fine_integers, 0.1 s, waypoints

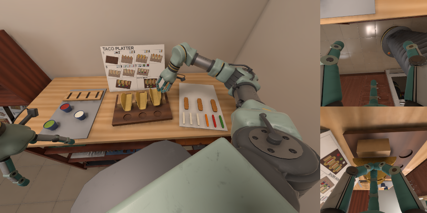R 530 -285 109, 16 36 -92, -61 77 20, 1, tips 0 -7 146, 7 4 146, -9 6 147. L 381 260 168, 0 0 -100, 0 -100 0, 142, tips 0 82 147, 71 -41 147, -71 -41 147. Base. Head -29 50. Camera 93 -37 554, 56 -31 -77, -48 -88 0
52969,-28474,10858,-8838,26954,4385,78,0,-694,14649,698,356,14596,-868,572,14695,38069,26011,16845,31412,35,-23,14210,0,8201,14657,7109,-4105,14653,-7109,-4105,14653,0,0,0,-5021,8782

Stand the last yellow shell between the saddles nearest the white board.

53039,-28472,8697,-8771,26949,4391,61,0,-158,14367,124,50,14229,-44,56,14224,38092,26051,16825,31411,35,-9,14210,0,8202,14656,7109,-4105,14653,-7109,-4105,14653,-27,-63,1,-4929,8787
